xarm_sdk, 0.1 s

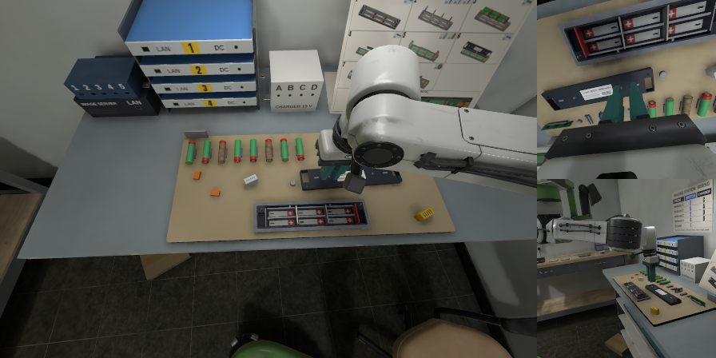R 736 145 73, 0 0 -100, -34 94 0, 15. Base. Head 18 65. Camera 500 214 472, 40 13 -91, 31 -95 0
arm.set_servo_cartesian([736.5, 145.0, 72.8, 179.9, -0.1, -159.9])
arm.set_gripper_position(140)
base.move(0.0, 0.0, 0.0)
head.move(18.2, 65.0)

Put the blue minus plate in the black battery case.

arm.set_servo_cartesian([783.7, 126.7, 73.5, 180.0, 0.2, -159.9])
base.move(0.1, 0.1, 0.0)
